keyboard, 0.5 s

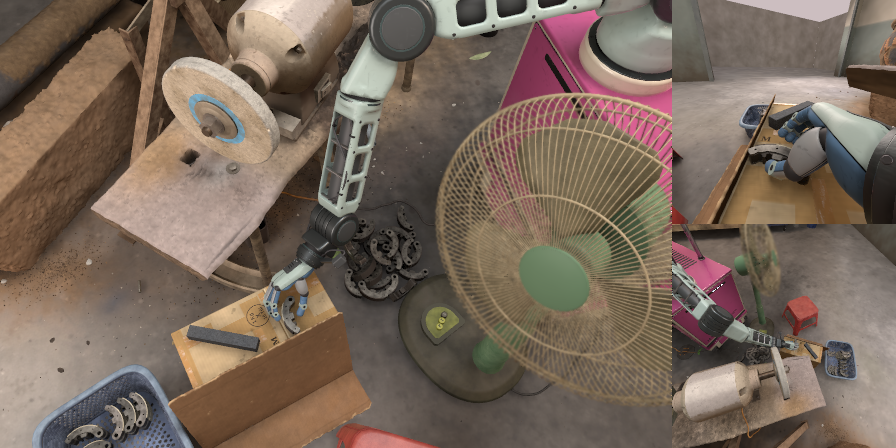R -89 1084 400, 0 72 -69, -94 -23 -24, 36, tips 13 16 104, 17 64 105, 3 66 105, -10 66 103, -23 67 91. Camera 1362, 1 87 50, 100 -1 0

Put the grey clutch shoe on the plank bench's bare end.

> d1 f5 x33 thumb 0 8 -1 index 0 -10 -1 middle 0 -6 -1 ring 0 -12 -1 little 0 -10 0
